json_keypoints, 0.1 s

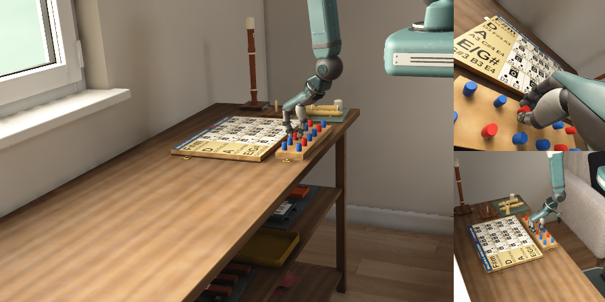R 474 -76 821, 0 0 -100, 98 -22 0, 9, tips 15 33 125, 24 57 126, 6 57 126. Base. Camera -202 1444 1318, 49 -81 -31, -86 -50 -7
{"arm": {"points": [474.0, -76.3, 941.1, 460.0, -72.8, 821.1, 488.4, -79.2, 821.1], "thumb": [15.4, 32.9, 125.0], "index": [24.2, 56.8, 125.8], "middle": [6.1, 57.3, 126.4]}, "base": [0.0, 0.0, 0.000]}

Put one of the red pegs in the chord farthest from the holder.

{"arm": {"points": [473.9, -76.5, 940.6, 464.4, -73.8, 820.6, 483.9, -78.2, 820.7], "thumb": [16.4, 47.1, 120.0], "index": [23.3, 51.6, 123.2], "middle": [6.1, 51.8, 122.8]}, "base": [-0.2, 0.0, -0.001]}
